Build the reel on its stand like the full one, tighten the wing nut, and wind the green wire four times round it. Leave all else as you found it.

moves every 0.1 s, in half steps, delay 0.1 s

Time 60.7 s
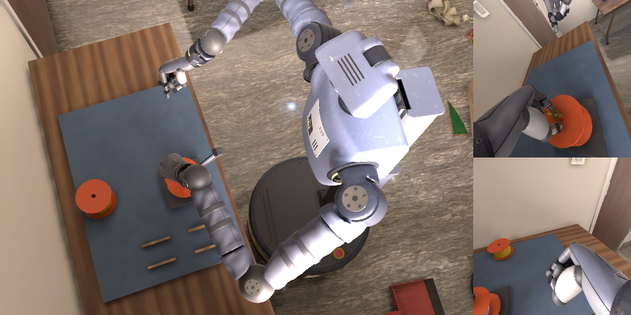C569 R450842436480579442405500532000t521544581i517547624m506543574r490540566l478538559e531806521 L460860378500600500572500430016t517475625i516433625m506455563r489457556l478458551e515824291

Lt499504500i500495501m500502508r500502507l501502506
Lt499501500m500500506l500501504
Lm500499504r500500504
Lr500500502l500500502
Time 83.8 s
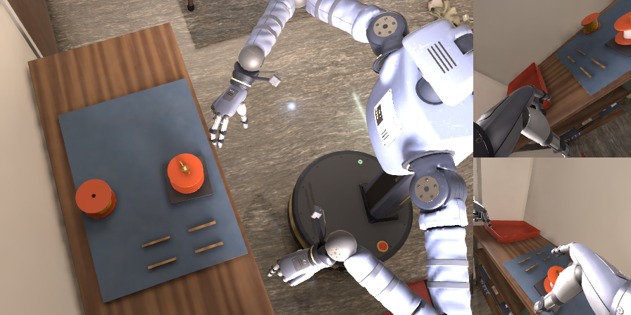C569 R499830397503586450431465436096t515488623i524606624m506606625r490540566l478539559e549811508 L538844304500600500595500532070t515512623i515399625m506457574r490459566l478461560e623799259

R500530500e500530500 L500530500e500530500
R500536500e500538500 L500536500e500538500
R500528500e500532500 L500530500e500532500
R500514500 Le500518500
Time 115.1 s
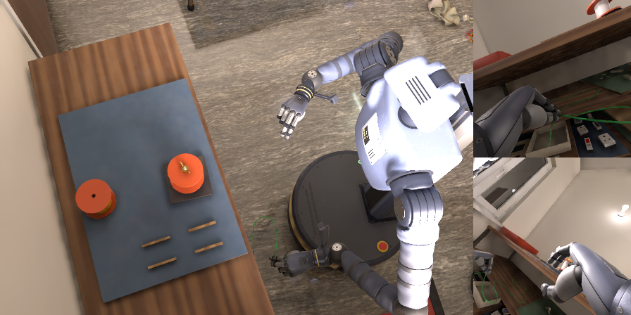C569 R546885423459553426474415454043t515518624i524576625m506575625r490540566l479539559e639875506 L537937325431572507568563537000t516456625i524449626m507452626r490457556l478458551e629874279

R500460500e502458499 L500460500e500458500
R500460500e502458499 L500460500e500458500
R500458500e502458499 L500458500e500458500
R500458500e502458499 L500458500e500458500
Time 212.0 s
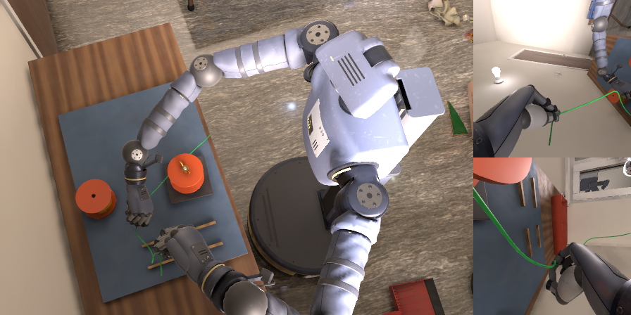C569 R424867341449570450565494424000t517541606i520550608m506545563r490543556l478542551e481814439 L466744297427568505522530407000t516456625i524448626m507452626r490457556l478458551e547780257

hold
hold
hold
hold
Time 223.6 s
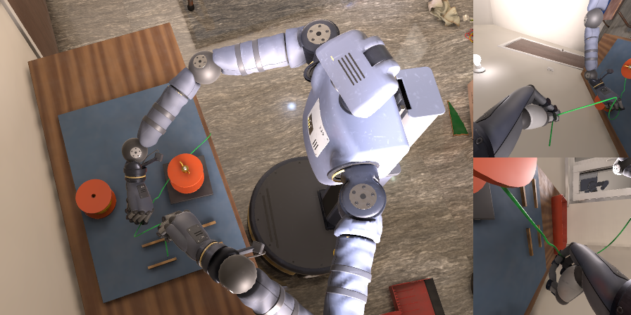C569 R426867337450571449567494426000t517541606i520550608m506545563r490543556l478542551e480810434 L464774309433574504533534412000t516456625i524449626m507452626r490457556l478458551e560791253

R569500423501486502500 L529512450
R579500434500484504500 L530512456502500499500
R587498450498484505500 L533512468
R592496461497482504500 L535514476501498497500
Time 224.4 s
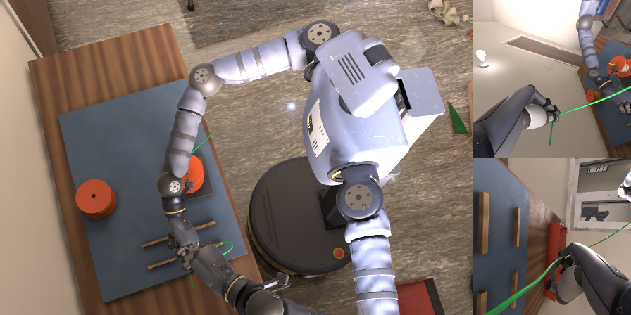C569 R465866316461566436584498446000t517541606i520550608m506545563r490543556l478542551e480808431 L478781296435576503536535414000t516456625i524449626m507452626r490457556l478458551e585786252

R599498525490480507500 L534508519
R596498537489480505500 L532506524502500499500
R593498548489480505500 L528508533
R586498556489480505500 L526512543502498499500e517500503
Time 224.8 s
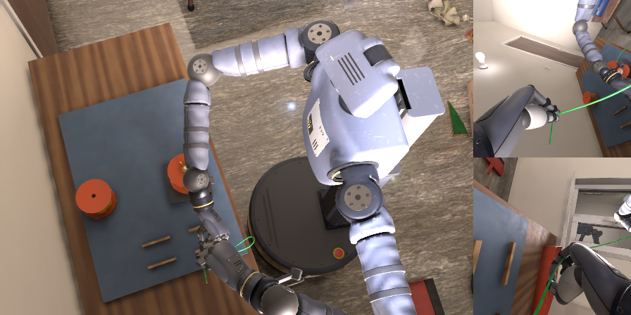C569 R487866322468559426592499460000t517541606i520550608m506545563r490543556l478542551e479809441 L485783300435576504536535414000t516456625i524449626m507452626r490457556l478458551e593783253

R578498567487480506500 L523514551e510504502
R572496574485482505500 L519516557501498497500e503498501
R563496583484482504500 L514518564
R554498587487482504500 L508520570
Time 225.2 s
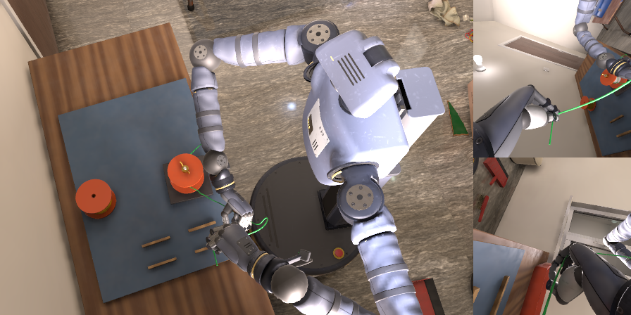C569 R504864336477549416596500474000t517541606i520550608m506545563r490543556l478542551e482816459 L490786312436577503538535415000t516456625i524449626m507452626r490457556l478458551e593783253

R541498582487486504500 L480526568502498499500
R531498576487488502500 L449536563504496496500
R520500577487490500500 L434544566504496496500
R514500582487490500500 L437544571503496496500
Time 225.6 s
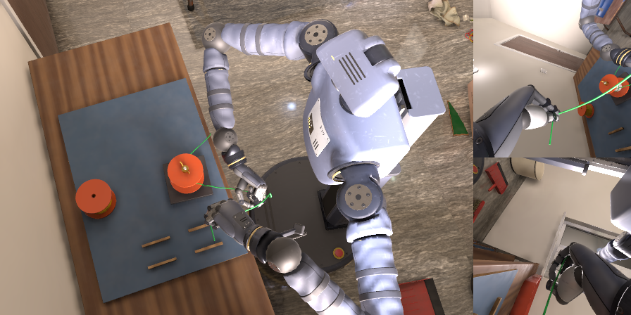C569 R513863354485540409599500484000t517541606i520550608m506545563r490543556l478542551e492824479 L484793327438578504540536416000t516456625i524449626m507452626r490457556l478458551e571792252

R510498589487490500500 L449538577503496496500
R504498589487492500500 L459532580501496497500
R492498593487494500500 L471522581e397528535
R481498597487496500500 L481510579500498500500
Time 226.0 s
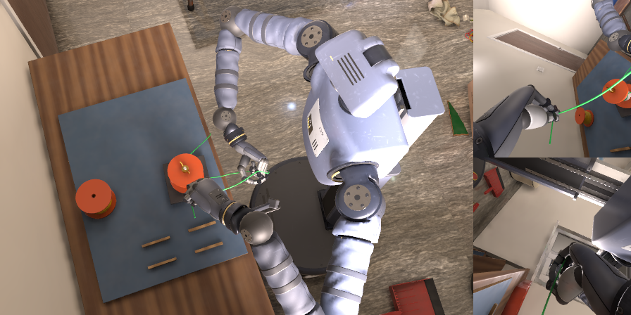C569 R515863374492530405600498491000t517541606i520550608m506545563r490543556l478542551e507825498 L473802344440580504543536418000t516456625i524449626m507452626r490457556l478458551e545801259

R468498598486500498500 L493498575
R458498595487502497500 L502490571499500503500
R448498588490502498500 L506484562499502503500
R437500580492504497500 L507480555499502503500
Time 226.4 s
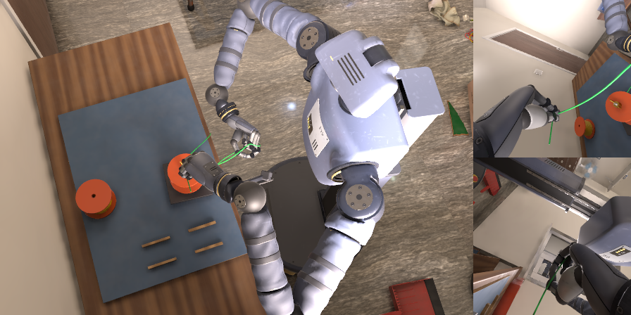C569 R507862395492521402600497491000t517541606i520550608m506545563r490543556l478542551e518820509 L471801360439580503543536418000t516456625i524449626m507452626r490457556l478458551e528803269

R427500569494508496500 L510480547499502503500
R419500562494512496500 L513480540
R412500552496514497500 L511482535498502501500
R409500543500516496500e486494494 L504488531
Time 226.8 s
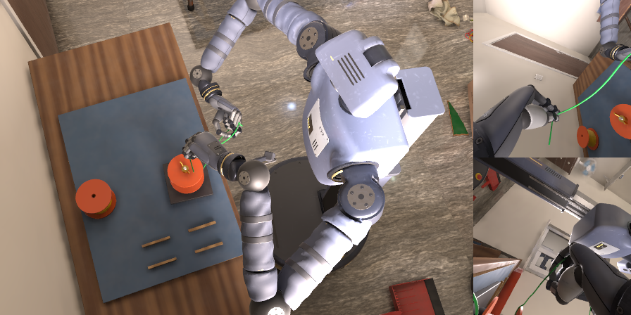C569 R490861410486516402599493485000t517541606i520550608m506545563r490543556l478542551e519818511 L474796370439579503542536417000t516456625i524449626m507452626r490457556l478458551e518800276

R405500529502518495500 L494492523
R402502517503520496500 L487494515
R400502505504520496500 L479496506
R399502494508522494500 L470498499
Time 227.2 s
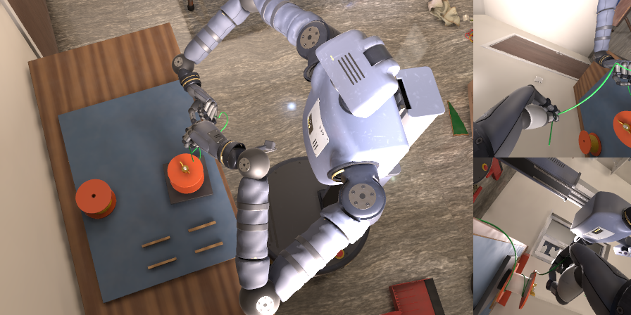C569 R468862416474517405596490472000t517541606i520550608m506545563r490543556l478542551e513819507 L472795375438579503542536416000t516456625i524449626m507452626r490457556l478458551e514799280

R401502480510526493500 L469500491501502502500
R404502469512526492500 L471500481
R410502458513528491500 L472498471
R419504453514528493500 L475498468
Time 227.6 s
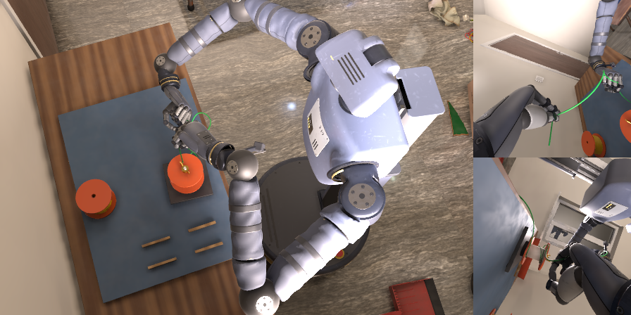C569 R446862412459526413588487454000t517541606i520550608m506545563r490543556l478542551e505821498 L465795372438578504541536416000t516456625i524449626m507452626r490457556l478458551e517800278

R451502468511518495500 L485498478
R486500489
hold
hold
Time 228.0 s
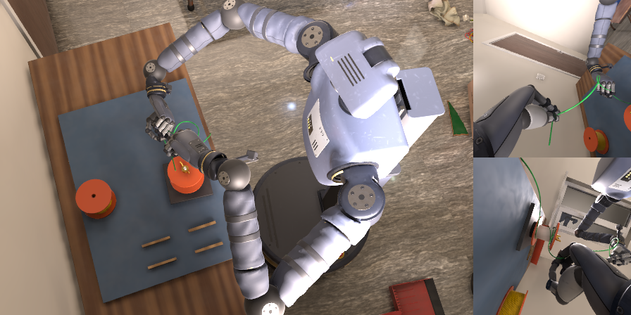C569 R436863406451533419582487445000t517541606i520550608m506545563r490543556l478542551e502821495 L462794369438578504541537416000t516456625i524449626m507452626r490457556l478458551e518800277

hold
hold
hold
R500500500
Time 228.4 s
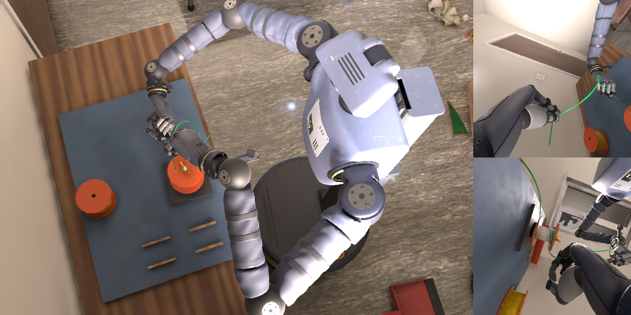C569 R437863407451533419582488444000t517541606i520550608m506545563r490543556l478542551e502821496 L462794369438578504541536416000t516456625i524449626m507452626r490457556l478458551e518800277

hold
hold
hold
hold
hold
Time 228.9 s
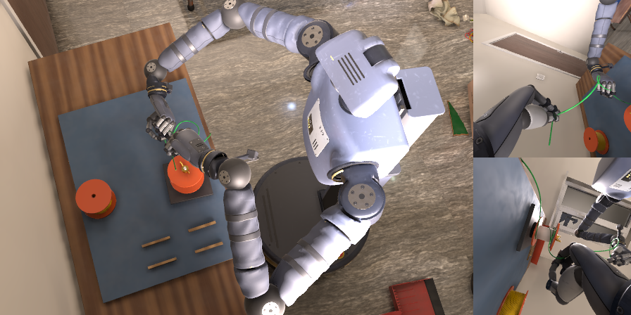C569 R437863407451533419582488445000t517541606i520550608m506545563r490543556l478542551e502821495 L462794369438578504541536416000t516456625i524449626m507452626r490457556l478458551e518800277

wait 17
R471502468508512494500e477490480 L491500478
R442504433516524488500 L484498454
R437504413520526486500 L484498436
R447506406521524483500 L488498430500500500500
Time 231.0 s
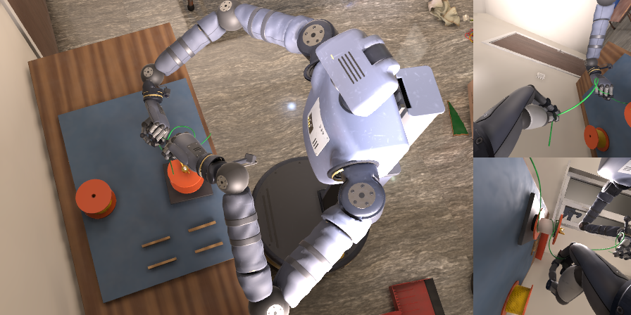C569 R428864398445542428575487435000t517541606i520550608m506545563r490543556l478542551e495819487 L460794363438578504541536416000t516456625i524449626m507452626r490457556l478458551e524800271

R461504403521522483500 L491502433
R471504401519520484500 L496510437
R483504397518514487500 L499520440501498497500e556498465
R492502394518506487500 L501528439503496496500e556502470
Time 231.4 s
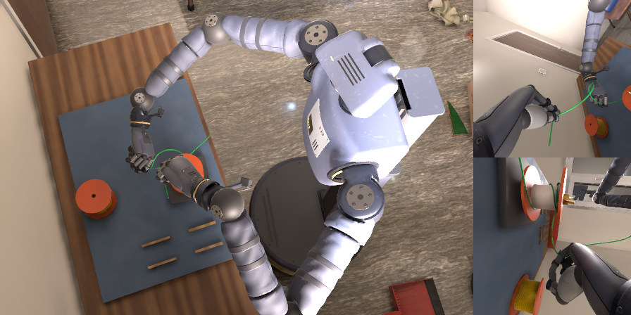C569 R420866377441558444563489423000t517541606i520550608m506545563r490543556l478542551e484813470 L458795348438578504541536416000t516456625i524449626m507452626r490457556l478458551e536801263

R501502394514502488500 L503530438e561506470
R507502396512498492500 L507530437501498497500
R515500399509494496500 L510524435501498497500
R524498399507492496500 L512520434501498497500
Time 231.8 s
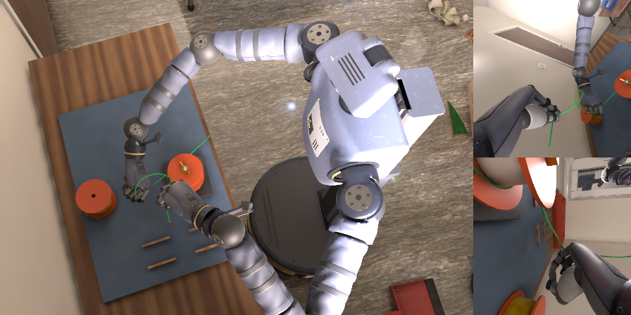C569 R421867354446568450562492422000t517541606i520550608m506545563r490543556l478542551e479809449 L459802334440580503543537418000t516456625i524449626m507452626r490457556l478458551e549801257

R533498401507490496500 L515518432502498499500
R544498404506488499500 L520516432502498499500
R557498412503488501500 L526512436
R568498422503486501500 L529508441
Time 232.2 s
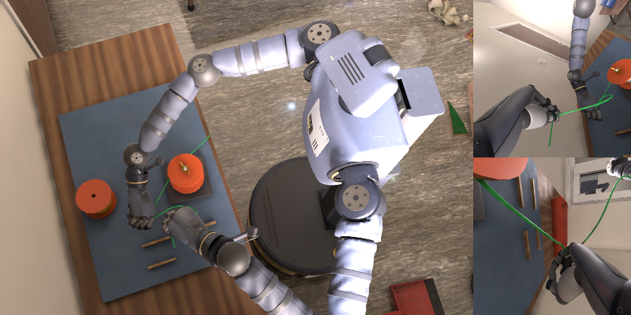C569 R429867333451570448569495428000t517541606i520550608m506545563r490543556l478542551e480808432 L463806319440580503545537419000t516456625i524449626m507452626r490457556l478458551e565798253

R579498430501486502500 L531508449501500497500
R588500439501484502500 L532508453
R592500457500482504500 L535508463
R598496472498482505500 L536508478500498500500
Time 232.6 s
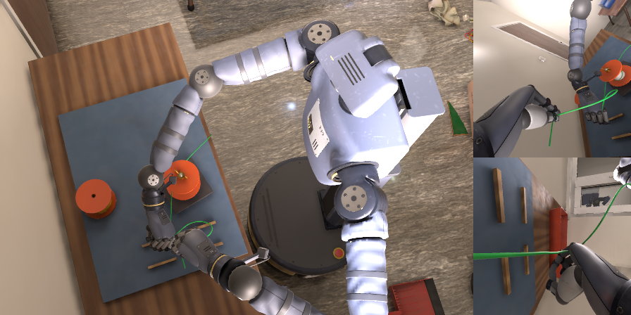C569 R447867319456569443577497437000t517541606i520550608m506545563r490543556l478542551e481807427 L470807308441581504545537419000t516456625i524449626m507452626r490457556l478458551e579791252

R601496488496482504500 L536512491501498497500
R596498495494482505500 L532516497
R559498498 L521512498
R523500497500498500500
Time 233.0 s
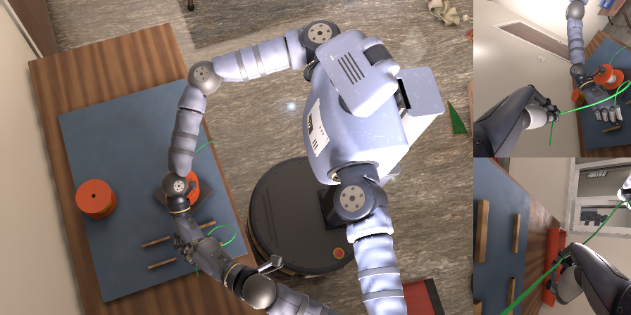C569 R467866316461565434585498448000t517541606i520550608m506545563r490543556l478542551e480807430 L477810306442581503547537420000t516456625i524449626m507452626r490457556l478458551e588785252

R504500498
hold
R501498497
hold
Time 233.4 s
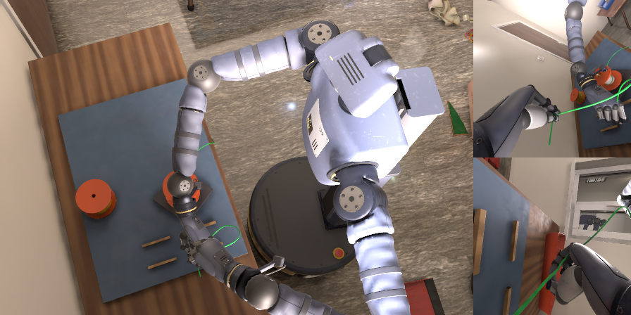C569 R468867316462565434586498448000t517541606i520550608m506545563r490543556l478542551e480807431 L477810306442581504547537420000t516456625i524449626m507452626r490457556l478458551e588785252

hold
L503498501
hold
hold
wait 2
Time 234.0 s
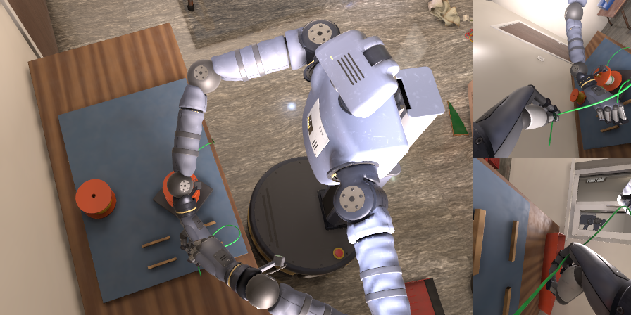C569 R468866316462565434586498448000t517541606i520550608m506545563r490543556l478542551e480807431 L478810306442581504547537420000t516456625i524449626m507452626r490457556l478458551e588785252

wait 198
R518492518496502502500 L514496506503498496500
R534486537494502505500 L528492515504496494500
R537486548492504506500 L530492521505496493500
R534488550490504507500 L526496521505498491500
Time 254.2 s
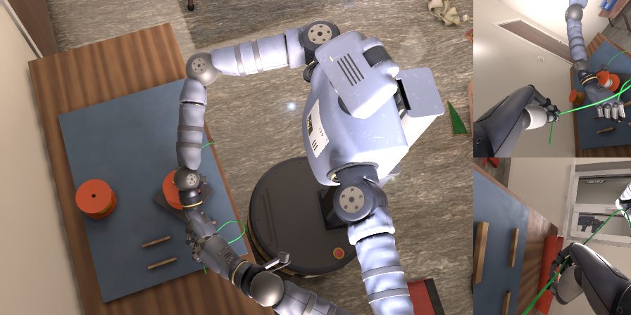C569 R474864322459561432585498448000t517541606i520550608m506545563r490543556l478542551e478804439 L482809309445583505550537422000t516456625i524449626m507452626r490457556l478458551e591783253

R528490551490504507500 L520502517506498490500
R521490552490502507500 L514506515506496490500
R520492555489502505500 L510510515506496490500
R519494556489504505500 L506514517506496490500
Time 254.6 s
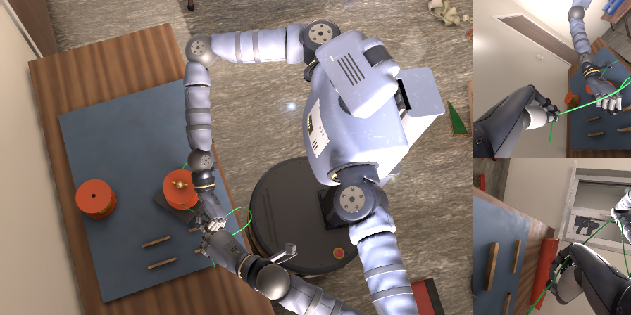C569 R479862334455553428584498446000t517541606i520550608m506545563r490543556l478542551e478804453 L486811312451587507554537425000t516456625i524449626m507452626r490457556l478458551e591782253

R514494556488504508500 L503520514508496489500
R510496557487502509500 L501528511507496488500
R508498556487502509500 L495538507507496488500
R503500556487504509500 L488544508507496488500
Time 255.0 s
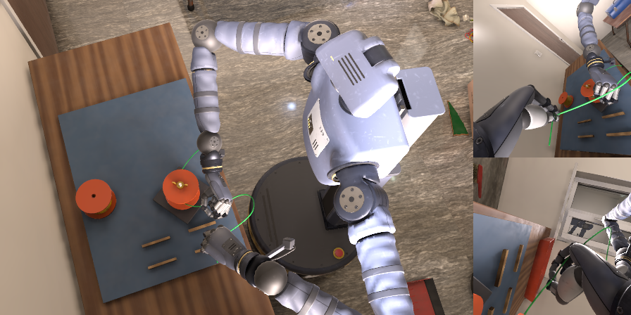C569 R482860346450543425583498444000t517541606i520550608m506545563r490543556l478542551e483811469 L486817315459590511560536428000t516456625i524449626m507452626r490457556l478458551e588785252

R498502555484504508500 L486548507509496487500
R494502552484502508500 L483552506507496488500
R491504549487502509500 L480554505505496488500
R490504543488504508500 L480554505507496488500
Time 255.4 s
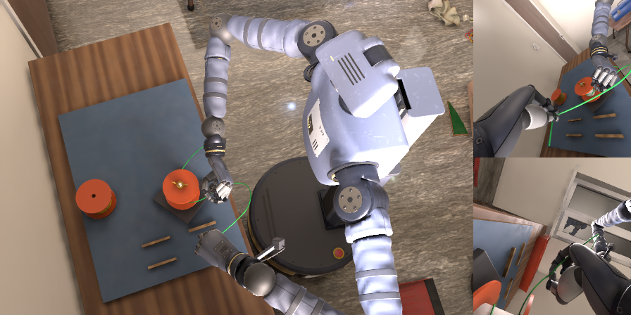C569 R481860358446531422582497443000t517541606i520550608m506545563r490543556l478542551e497826485 L483828317467593515565534432000t516456625i524449626m507452626r490457556l478458551e581791252

R490504538488504508500 L482554504508496489500
R489504537488502508500 L482554504506496490500
R486506536488502508500 L480554505506496490500
R486504529487504506500 L480548505505496491500
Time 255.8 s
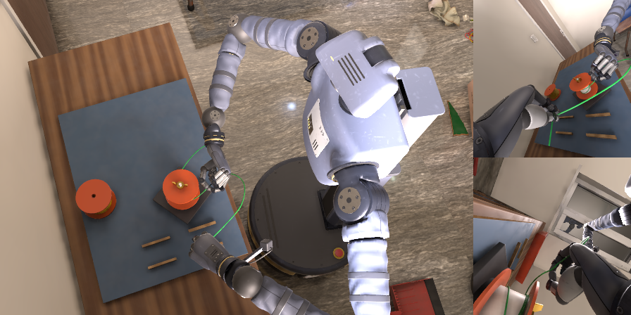C569 R478861366443521421581497441000t517541606i520550608m506545563r490543556l478542551e510836492 L479841318475595520570532436000t516456625i524449626m507452626r490457556l478458551e575799252

R491502518493502504500 L488530504
R496502506
L500500500
hold
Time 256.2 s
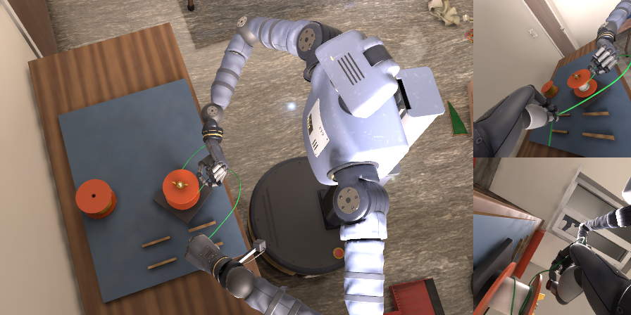C569 R477861368442518421580497440000t517541606i520550608m506545563r490543556l478542551e514839493 L477845319477595520571531437000t516456625i524449626m507452626r490457556l478458551e573801253

hold
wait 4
L500500500502500499500
hold
hold
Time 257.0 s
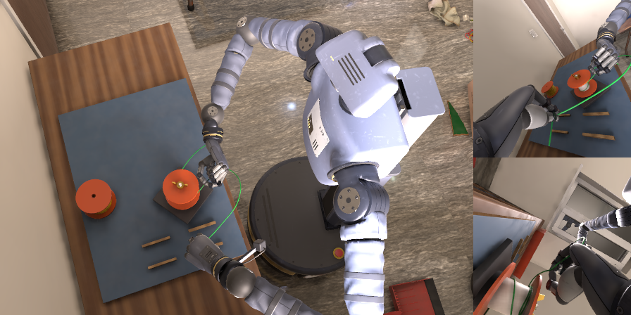C569 R477861368442518421580496440000t517541606i520550608m506545563r490543556l478542551e514839493 L477845319477595521571531437000t516456625i524449626m507452626r490457556l478458551e573801253

hold
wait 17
L500498496
L497496490
L495496485
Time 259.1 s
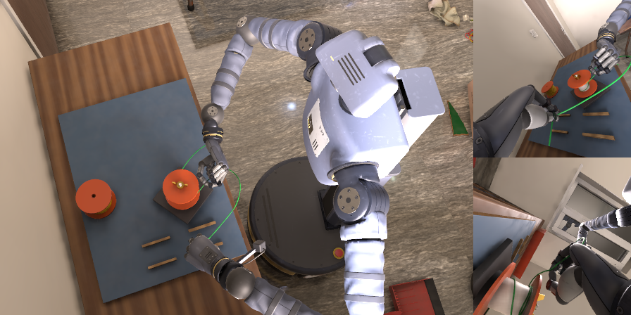C569 R477861368442518421580496440000t517541606i520550608m506545563r490543556l478542551e514839493 L477844318477595521571531437000t516456625i524449626m507452626r490457556l478458551e573801252

L493496481
L494496479
L494496479
L494498483
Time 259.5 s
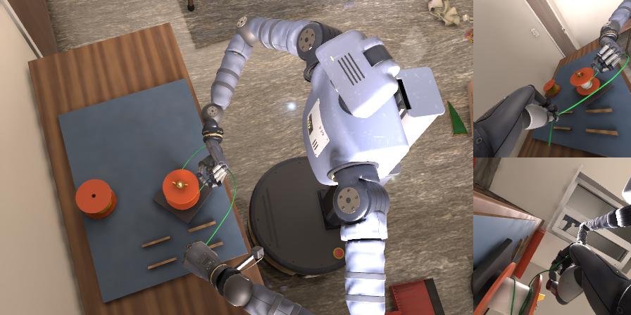C569 R477861368442518421580496440000t517541606i520550608m506545563r490543556l478542551e514839493 L476843313477595521571531437000t516456625i524449626m507452626r490457556l478458551e574800252

L496498488
hold
hold
L500500500
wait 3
L498500501
hold
